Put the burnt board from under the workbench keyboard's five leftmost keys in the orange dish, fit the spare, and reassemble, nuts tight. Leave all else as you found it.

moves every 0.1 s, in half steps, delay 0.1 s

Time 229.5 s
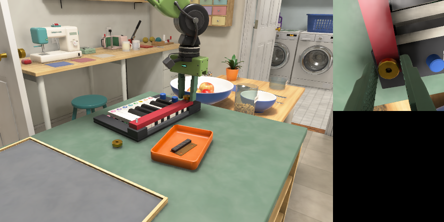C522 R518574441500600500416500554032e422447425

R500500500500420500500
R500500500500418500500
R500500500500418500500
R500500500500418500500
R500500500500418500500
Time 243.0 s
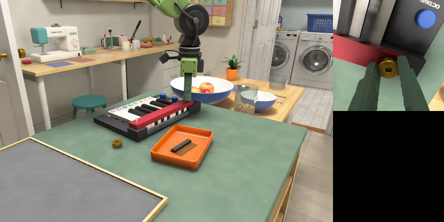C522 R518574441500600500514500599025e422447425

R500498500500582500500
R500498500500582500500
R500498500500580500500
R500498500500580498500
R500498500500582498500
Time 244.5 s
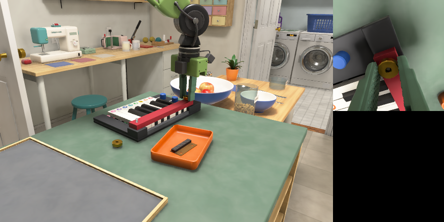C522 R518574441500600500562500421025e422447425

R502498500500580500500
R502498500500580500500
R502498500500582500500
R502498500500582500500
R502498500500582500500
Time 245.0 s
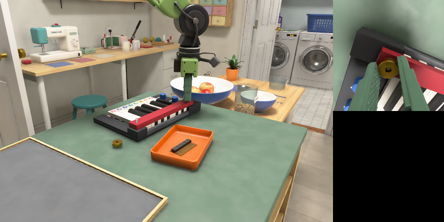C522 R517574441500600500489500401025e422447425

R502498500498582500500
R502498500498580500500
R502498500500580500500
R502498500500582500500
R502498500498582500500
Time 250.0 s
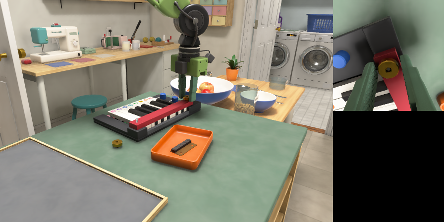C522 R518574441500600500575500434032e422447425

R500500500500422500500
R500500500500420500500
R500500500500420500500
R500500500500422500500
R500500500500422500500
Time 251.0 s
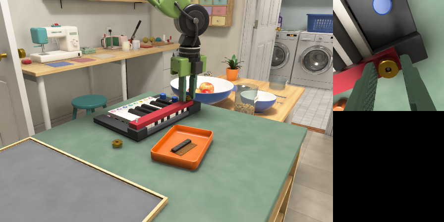C522 R518574441500600500574500567030e422447425

hold
hold
hold
hold
hold
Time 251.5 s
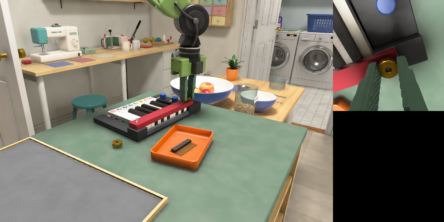C522 R518574441500600500573500568024e422447425

R500500500500534500500
R500500500500568500500
R500500500500580500500
R500500500500580500500
R500500500500580500500
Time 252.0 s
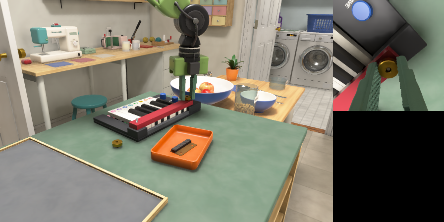C522 R518574441500600500597500526023e422447425

R500500500500580500500
R500500500500580500500
R500500500500582500500
R500500500500582500500
R500500500500580500500
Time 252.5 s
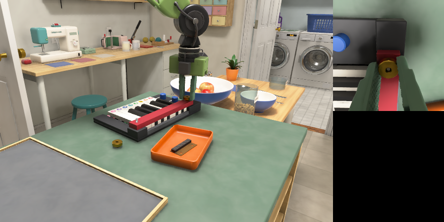C522 R518574441500600500587500451023e422447425

R500500500500580500500
R500500500500580500500
R500500500500580500500
R500500500500580500500
R500500500500580500500
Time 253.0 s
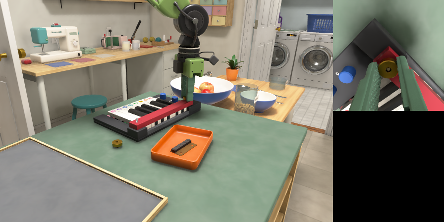C522 R518574441500600500529500404023e422447425

R500500500500580500500
R500500500500582500500
R500500500500582500500
R500500500500580500500
R500500500500580500500
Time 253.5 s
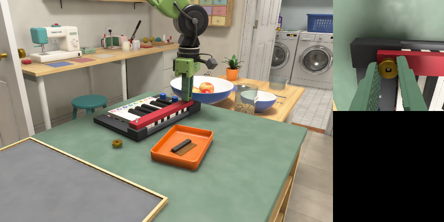C522 R518574441500600500454500411023e422447425

R500500500500580500500
R500500500500580502500
R500500500500572502500
R500500500500558500500
R500500500500550500500
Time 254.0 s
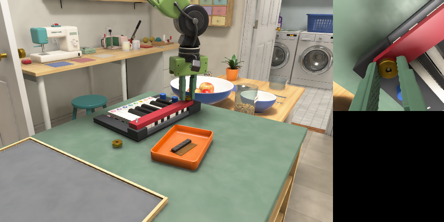C522 R518574441500600500407500464023e422447425

R500500500500546500500
R500500500500544500500
R500500500500546500500
R500500500500546500500
R500500500500546500500
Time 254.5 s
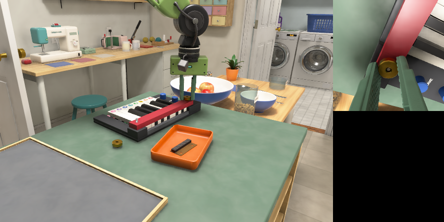C522 R518574441500600500400500507023e422447425

R500500500500546500500
R500500500500546500500
R500500500500540500500
R500500500500528500500
R500500500500490500500
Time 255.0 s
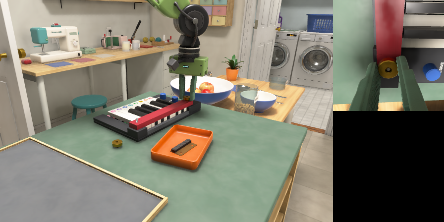C522 R518574441500600500410500544024e422447425

hold
hold
R500500500500496500500
hold
R500500500500504500500
R500500500500522500500
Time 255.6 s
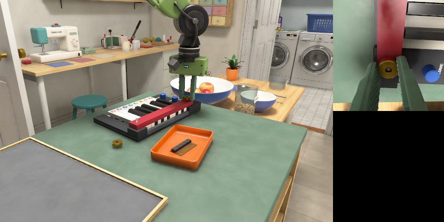C522 R518574441500600500408500539024e422447425

R500500500500530500500
hold
R500500500500508500500
hold
hold
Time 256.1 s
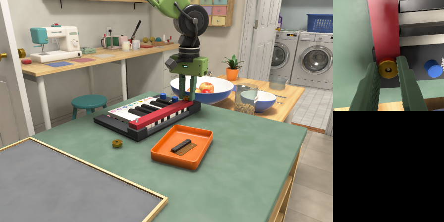C522 R518574441500600500413500550024e422447425

hold
hold
R500502500
hold
hold
R500502500500502500511
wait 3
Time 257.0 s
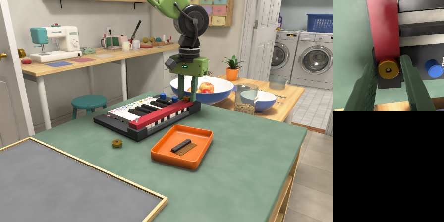C522 R518574441500600500414500551035e422447425

R500490500
R500472500
R488460488500492500500
R466462462500474500500
R443472437500456500500
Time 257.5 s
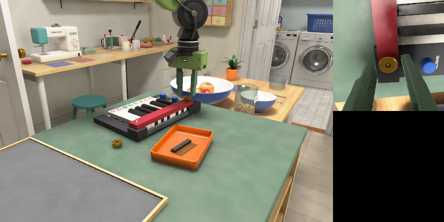C522 R516568439500600500412500547035e420445424

R429484421500442500500
R423496415500434500503
R423500413500432502503
R423500415498432502500
R423500415498432500500
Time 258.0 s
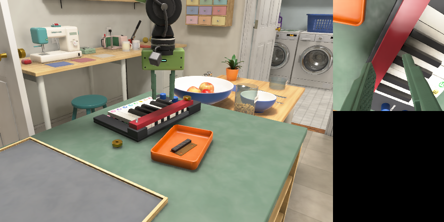C522 R496565417500600500400500490038e407431412

R425498415500434500500
R425500415500434502500
R425504417498434502500
R433526429498438502500
R449556445500444502500
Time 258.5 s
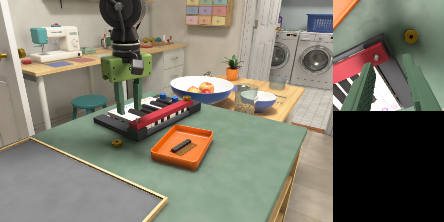C522 R476566394501600500425501433038e394422400

R472566466500462502500
R488548484500484500500
R496526496
hold
hold
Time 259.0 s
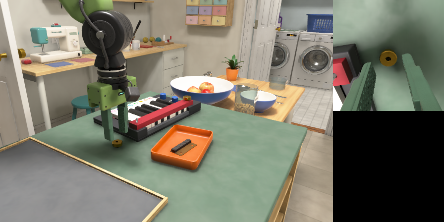C522 R470579387500600500443500418038e398425394

hold
R502510500498500500497
R502520500
R500530500500502500500
R498534500
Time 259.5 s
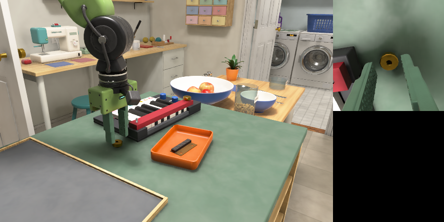C522 R470582387500600499443500418035e400426395

R500524500
R502512500500500500480
hold
hold
R500500500
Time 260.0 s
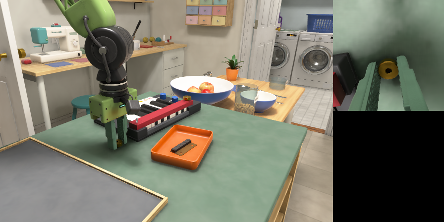C522 R470586387500600500442500419024e403429394

hold
hold
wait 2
R500492500
R500482500500496500500
R502464502500472500500
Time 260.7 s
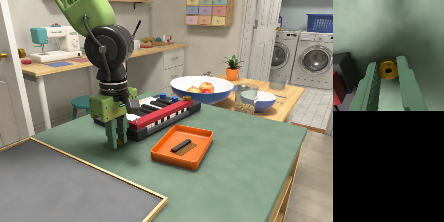C522 R470585387500600500442500418024e403428394

R504450504500446500500
R508444508500430500500
R512448514500424500500
R520454520500424502500
R526456524500424500500
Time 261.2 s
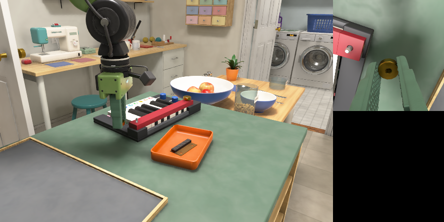C522 R473572390500600500496500400024e395423396

R532468530500422500500
R534482534500426500500
R530508530500440500500
R522522522500458500500
R512524512500478500500
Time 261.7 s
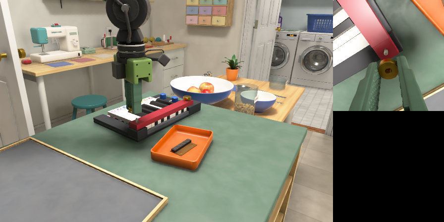C522 R481567397500600500557500418024e396424401

R504518504
hold
hold
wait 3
R500502498
R500504498
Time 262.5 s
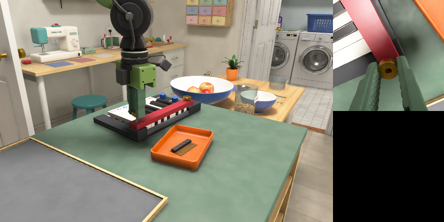C522 R482570398500600500562500421024e399426401

R500508500
R500510502
R500512500
R500510500
R500508500
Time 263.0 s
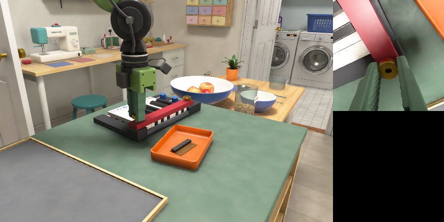C522 R482573398500600500562500421024e401427401

hold
hold
R500504500500534500500
R500504500500568500500
R500504500500580500500
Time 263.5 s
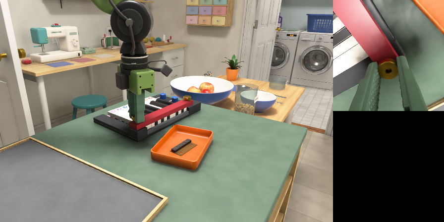C522 R482573398500600500547500412024e401427401

R500504500500582500500
R500504500500582500500
R500504500500582500500
R500504500500584500500
R500504500500584500500
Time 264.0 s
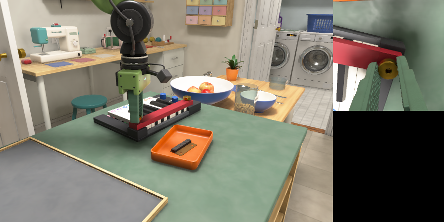C522 R482573398500600500472500404024e401427401

R500504500500582500500
R500504500500582500500
R500504500500582500500
R500504500500582500500
R500504500500582500500
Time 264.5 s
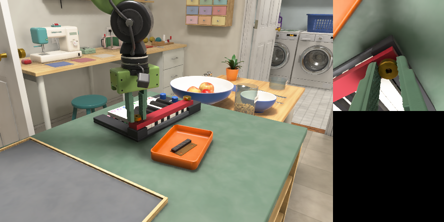C522 R481573398500600500413500451024e401427401

R500504500500584500500
R500504500500584500500
R500504500500582500500
R500504500500582500500
R500504500500582500500
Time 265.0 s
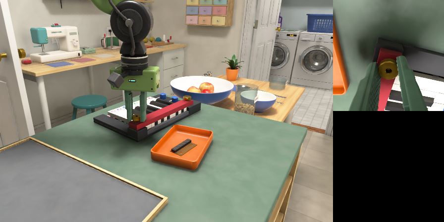C522 R481574398500600500404500526024e401427401

R500504500500582500500
R500504500500582500500
R500504500500584500500
R500504500500584500500
R502504500500582500500
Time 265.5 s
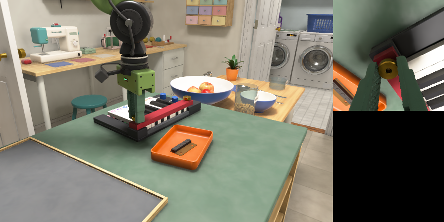C522 R481574398500600500450500587024e401427401

R502504500500560500500
R502504500500528500500
hold
hold
R502502500500500500510
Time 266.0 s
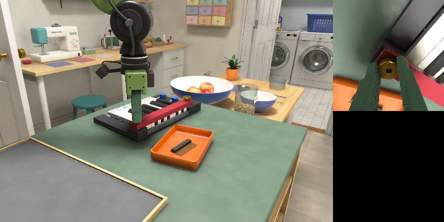C522 R481574398500600500483500599024e401427401

R502502500500494500509
R500502500500466500500
R500500500500436500500
R500498500500420500500
R500500500500418500500
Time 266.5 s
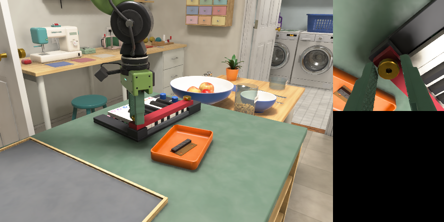C522 R482574398500600500452500588033e401427401

R500500500500420500500
R500500500500420500500
R500500500500418500500
R500500500500418500500
R500500500500420500500
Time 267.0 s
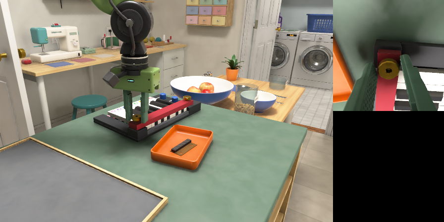C522 R482574398500600500404500528033e401427401

R500500500500420500500
R500500500500418500500
R500500500500418500500
R500500500500420500500
R500500500500420500500
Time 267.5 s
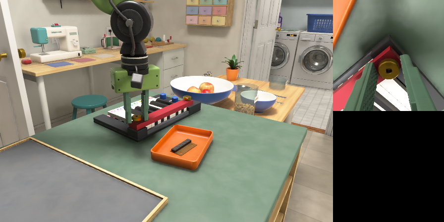C522 R482574398500600500412500453033e401427401

R500500500500418500500
R500500500500418500500
R500500500500420500500
R500500500500420500500
R500500500500418500500
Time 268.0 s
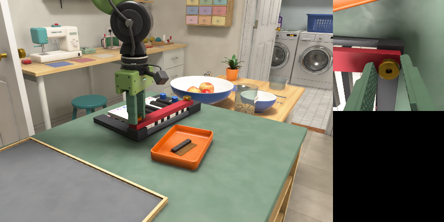C522 R482574398500600500470500405033e401427401

R500500500500418500500
R500500500500420500500
R500500500500420500500
R500500500500418500500
R500500500500418500500
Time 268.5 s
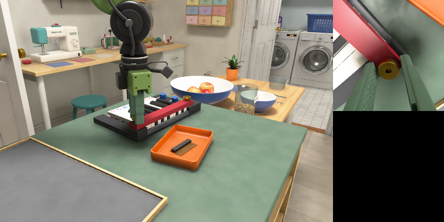C522 R482574398500600500546500411033e401427401

R500500500500420500500
R500502500500420500500
R500500500500418500500
R500500500500418500500
R500500500500420500500
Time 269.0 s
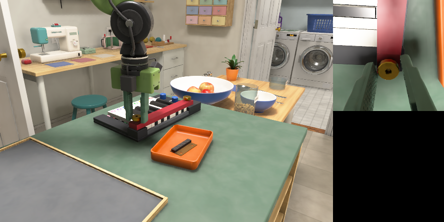C522 R482574398500600500595500469033e401427401

R500500500500420500500
R500500500500418500500
R500500500500418498500
R500500500500420498500
R500500500500420500500
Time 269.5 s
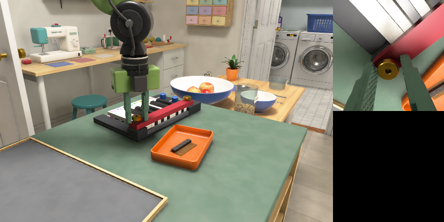C522 R482574398500600500590500544033e401427401

R500500500500418500500
R500500500500418500500
R500500500500420500500
R500502500500430500482
R500500500500460500500
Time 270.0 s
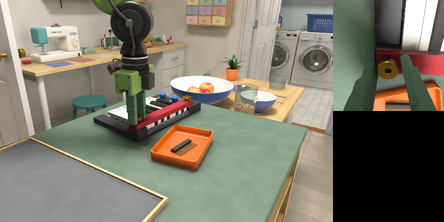C522 R482574398500600500534500594033e401427401

hold
hold
hold
hold
R500498500500510500500
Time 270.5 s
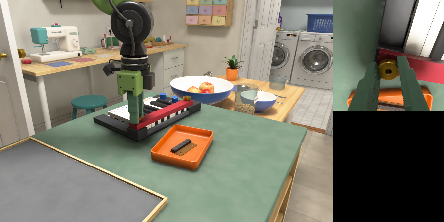C522 R481574398500600500523500597025e401427401

R500498500500542500500
R502498500500570500500
R502498500500580500500
R502498500500582500500
R500498500500582500500
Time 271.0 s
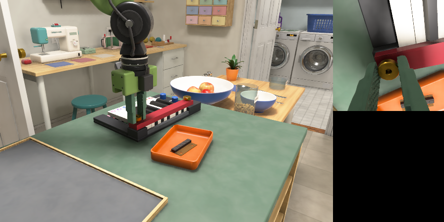C522 R481574398500600500569500573025e401427401

R500498500500582500500
R500498500500582500500
R500498500500580500500
R500498500500580500500
R500498500500582500500
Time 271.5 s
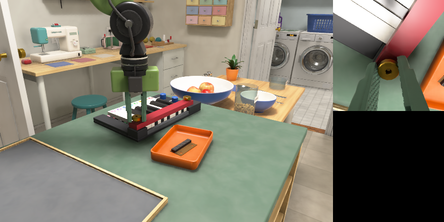C522 R482574398500600500600500504025e401427401

R500498500500582500500
R500498500500582500500
R500498500500582500500
R500498500500580500500
R500498500500580500500
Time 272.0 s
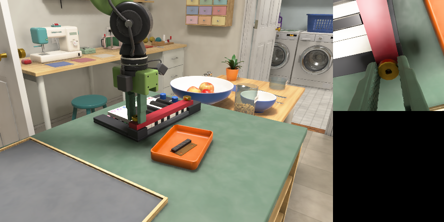C522 R482574398501600500573500432025e401427401

R500498500500582500500
R500498500500582500500
R500498500500582500500
R500498500500582500500
R500498500500582500500
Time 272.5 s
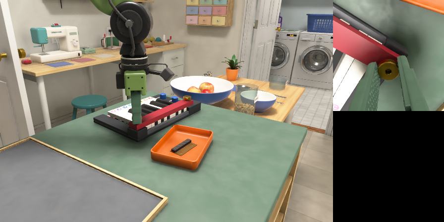C522 R482574398500600500504500400025e401427401

R500498500500580500500
R500498500500580500500
R500498500500582500500
R500498500500582500500
R500498500500582500500
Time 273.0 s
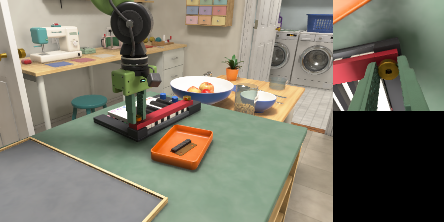C522 R481574398500600499433500426025e402427401

R500498500500582500500
R500498500500580500500
R500498500500580500500
R500498500500582500500
R500498500500582500500
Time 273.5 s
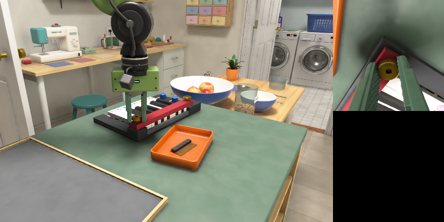C522 R481574398500600500400500494025e402427401

R500498500500582500500
R500498500500582500500
R500498500500580500500
R500498500500580500500
R500498500500582500500
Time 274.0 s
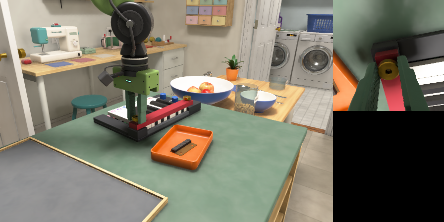C522 R481574398500600500425500566025e402427401

R500498500500582500500
R500498500500582500500
R500498500500566500500
R500498500500532500500
R500498500500508500500
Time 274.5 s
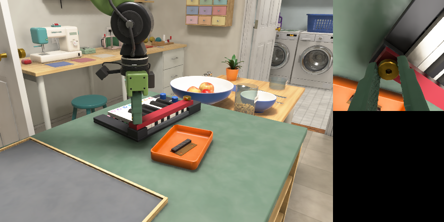C522 R481574398500600500483500599025e402427401

hold
hold
hold
hold
R500496500
hold
hold
R500496500500500500510
R500496500500500500507
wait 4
